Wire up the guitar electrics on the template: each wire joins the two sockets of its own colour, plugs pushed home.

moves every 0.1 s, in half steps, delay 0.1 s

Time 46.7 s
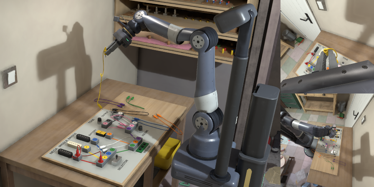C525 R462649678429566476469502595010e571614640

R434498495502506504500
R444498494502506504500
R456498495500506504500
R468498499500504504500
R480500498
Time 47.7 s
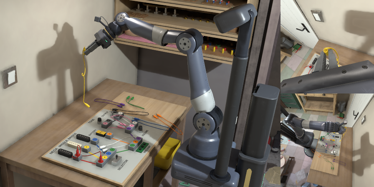C525 R441649675425563481476501597010e558618644

hold
hold
hold
hold
hold
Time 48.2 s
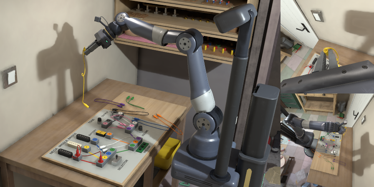C525 R441650675425563481476501597010e558618644

hold
hold
hold
hold
hold
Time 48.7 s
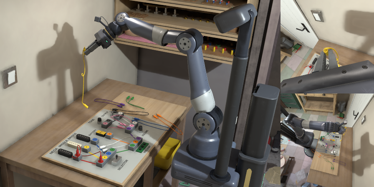C525 R441650675425563481476501597010e558618644

hold
hold
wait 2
R502510500500492498500
R504524498502484496500
R504546498503472492500
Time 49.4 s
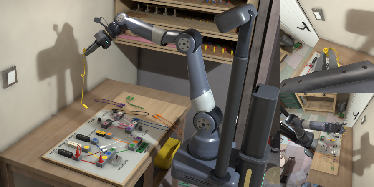C525 R441651675427564478472500596010e558619645

R506564497505460490500
R506578497503450492500
R509584495501444494500
R508586497496442498500
R509584495494442503500
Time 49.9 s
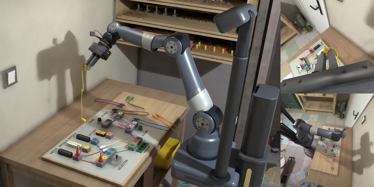C525 R442671674446569452434501575010e547626654

R511576489491448507500
R514566481489458507500
R520556464491474505500
R526546446494490501500
R529538433494498499500
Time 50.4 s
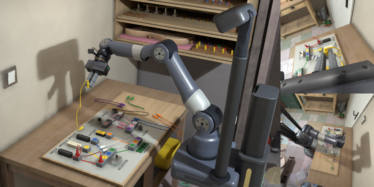C525 R446691668466562429411502545010e535637663

R532540429
R532542425
R534542423
R534542423502500500500
R534540425504500500500
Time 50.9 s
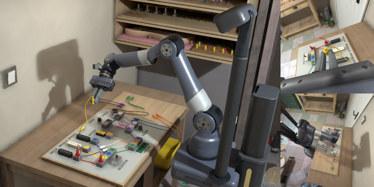C525 R454702648466561428411503545010e541629654

R532538429504498500500
R531534431504498502500
R532530427
R534524423
R535524415
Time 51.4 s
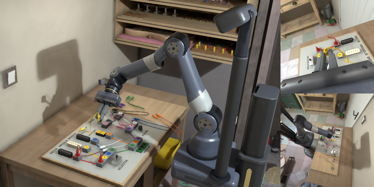C525 R463712627466563430411501545010e545624645

R537526413
R532534429502498500500
R524546448
R513560469
R507570489
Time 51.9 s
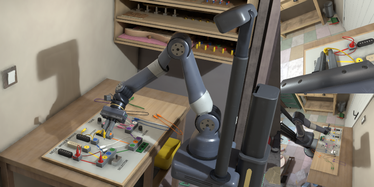C525 R471723608466563430410500544010e547622637

R504570500
R502564502
R502546500
R502528500
R502512502
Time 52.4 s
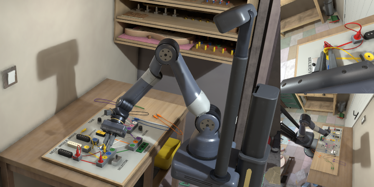C525 R471739608466564430410501544010e535629639

hold
hold
hold
R502502498498500502500
R502506498
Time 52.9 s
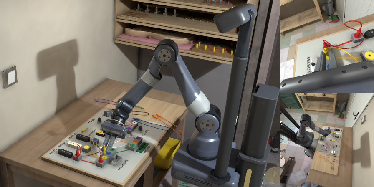C525 R471740608466563431410500544010e534630639

R502506498498500502500
R502506500
R502508500
R502508500
R502508500
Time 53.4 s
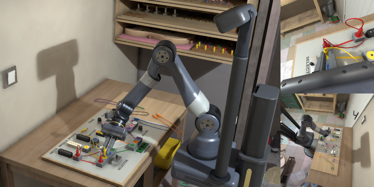C525 R471743607466562430410500544010e532632640

R502506502
R502504500
hold
hold
R502508500
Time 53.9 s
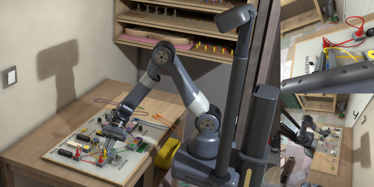C525 R471744607465562429410500544010e531632640

R502514500
R502512500
hold
R502502500
R502500500502500498510
R502498500500500498507
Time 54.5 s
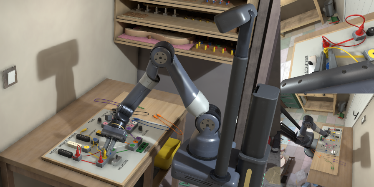C525 R471745607465562429410500544010e530633641

hold
hold
R500496500
R500484498
R498472496
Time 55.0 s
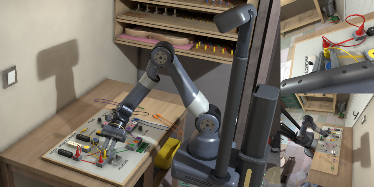C525 R471745607466562429410501544017e530633640

R499466494
R499468494
R500478496
hold
R500494500500500502483
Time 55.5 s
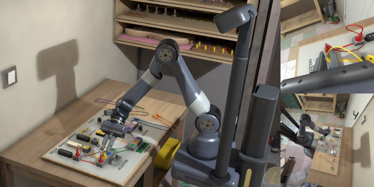C525 R471738606466562430410501544017e535629638

hold
hold
hold
hold
R502498502
R502504502
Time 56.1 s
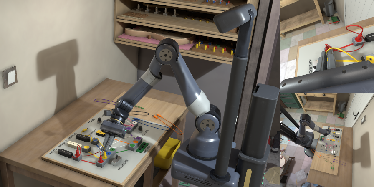C525 R471738606466563430410501544006e535629638

R502516502
R502528502
R502534500
R502536498
R500530498
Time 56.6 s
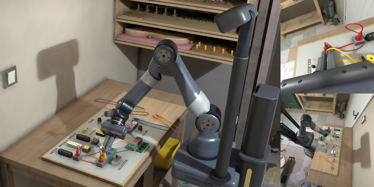C525 R471740606465560428410500544006e533631639

hold
R500522498
R500512498
R500506498
R500502498
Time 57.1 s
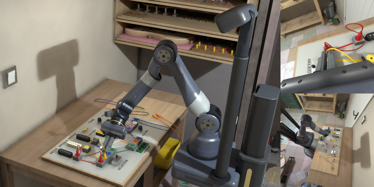C525 R471740606465561428410500544006e533631639

hold
hold
R500502498500500500511
hold
R502502498
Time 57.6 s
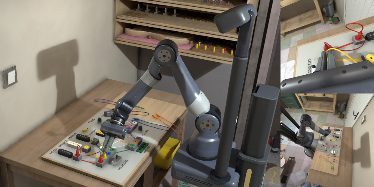C525 R470740606466562429410501544011e533630639

hold
R506494505
R509486513
R512472521500500500504
R513454526
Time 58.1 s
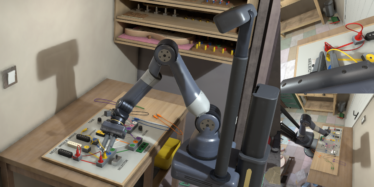C525 R471739607466562429410501544017e534630639

R509444525502498500500
R502444520504494498500
R490458521506490497500
R479480530511484493500
R474496539517478490500
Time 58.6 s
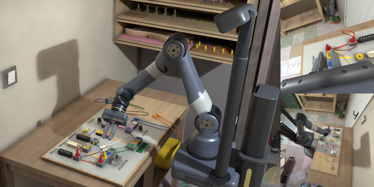C525 R472726613470564430408500540021e544624640

R471502543521476488500
R469500545527478489500
R469500547532480487500
R469500545534480485500
R469500545536482486500
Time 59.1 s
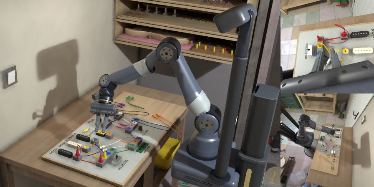C525 R463726625491581442402504521021e536629641

R469500547540488486500
R469500547542490484500
R471500547544494485500
R471500547546496485500
R469500547548500487500
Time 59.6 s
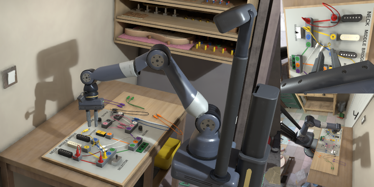C525 R454726637511596476402514512021e525637638

R469500547550504487500
R471498547551506489500
R471498547553508492500
R469498547553512494500
R469500547555516496500
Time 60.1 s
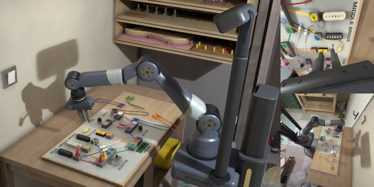C525 R445726650522595522404517523021e514649633

R473506545552518500500
R475518542546518503500
R480534532536514504500
R490552519522508502500
R497562510512504501500
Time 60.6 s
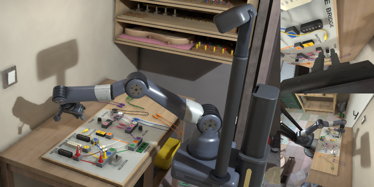C525 R437731661529577556410503543021e503667628

R502562504
R502550500
R502532500
R502518500
hold
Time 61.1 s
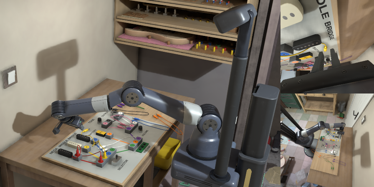C525 R436745662530574560410501544021e500676628

hold
hold
hold
R509500509496508504497
R516504518491518507497
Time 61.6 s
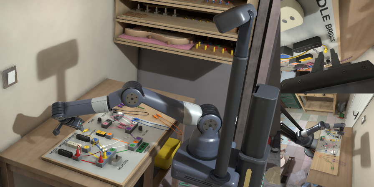C525 R436746662530575559411501545021e500676628

R525506527485530510500
R529510529481536512500
R524512525485526510500
R513514513493514505500
R506514503498506502500
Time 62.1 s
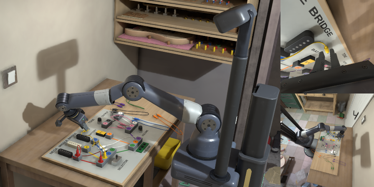C525 R442749669536584541424500565018e501673636

R504514500
R502508500
R502502502500500500482
hold
hold
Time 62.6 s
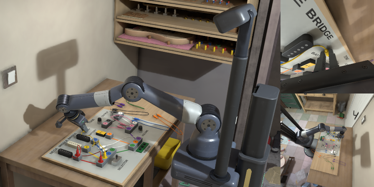C525 R442752669536584540426501567011e501674637

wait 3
R502478500
R502458500
R502442500
R502430500
R502410498498498500500
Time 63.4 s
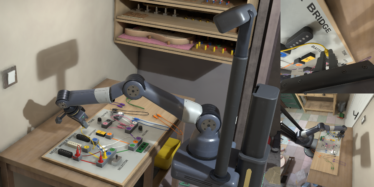C525 R442744669536584540426500567011e502671637

R501398494496498502500
R498410484485492504500
R491432471473486507500
R487464456463480510500
R482490446454476515500
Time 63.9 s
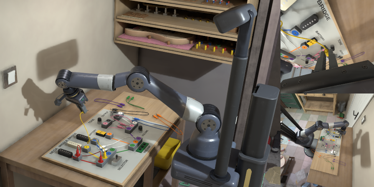C525 R440722665531589532421505561011e506661637

R480504442450476519500
R478508439450478521500
R478510439452480521500
R478510439452484521500
R478512439452488521500
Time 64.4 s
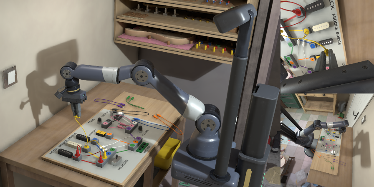C525 R434722649512599494409513538011e511654640

R478510439453490523500
R478508439455492523500
R478508439455496523500
R480510442457500522500
R486508444460502520500
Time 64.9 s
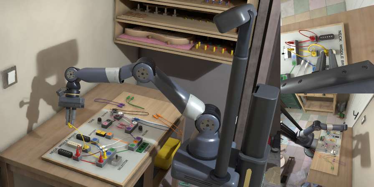C525 R427725632494588453404507525011e512653643

R507500456466504516500
R531490473472504513500
R559478494483502508500
R579474512
R582484519498500500500
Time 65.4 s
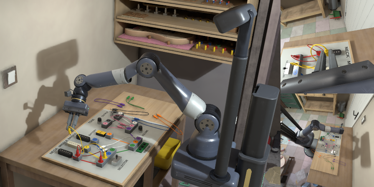C525 R432724622481570431404501527011e518646645

R572504520
R547530513500500500500
R527552507
R512562503
R504558502
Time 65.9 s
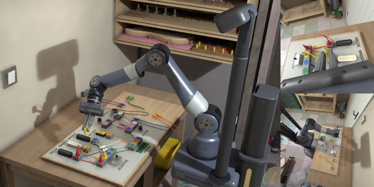C525 R447728626480569430404501528011e526638647

R502544500
R502526500
R502512500
hold
hold
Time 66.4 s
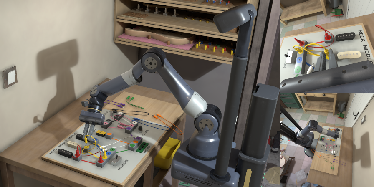C525 R448739627481569431404501528011e522643648

hold
R504498498496500504500
R506500497491500505500
R506504499
R504506500
R502506500
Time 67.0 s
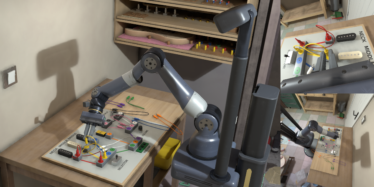C525 R448739626479566428404500528011e521644649

R502504500
R502506500
R502506500
R502506500
R502510500
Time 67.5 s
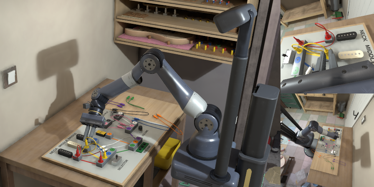C525 R448741626479566428404500528011e520645649

hold
hold
R502502502
R502494502
R504492502500500500500
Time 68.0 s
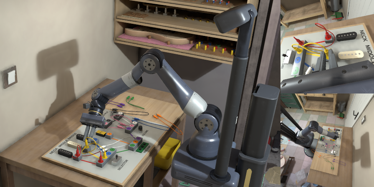C525 R448741626479566428404500528011e520645649

R504492502496498502500
hold
R502500502
R502504500
R502508500
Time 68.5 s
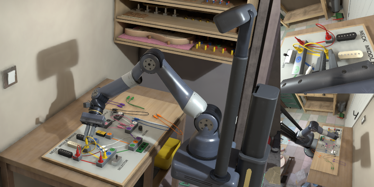C525 R448740627479565426404500527011e520645650

R502508500
R504508500
R502510500
hold
hold
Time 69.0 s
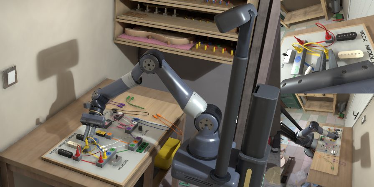C525 R448741627479564426404500527011e520646650

R502500500
R502494500
R504492502498500502500
R506492505492500503500
R504498504
R502502502
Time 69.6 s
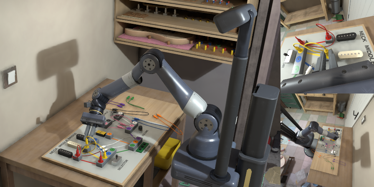C525 R449740627479562425404500527011e520645651

R502504500
R502506500
R502506500
R502508500
R502510500
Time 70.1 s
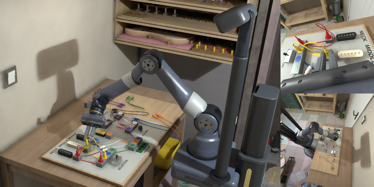C525 R449741627478561424404500527011e520646652

hold
hold
R502502500
R502494500
R502492496
R501492494
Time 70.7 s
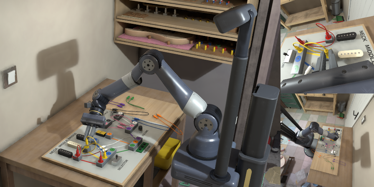C525 R449741627479561424404500527011e520646652

hold
R502500500
R502504500
R502508500
R502508500
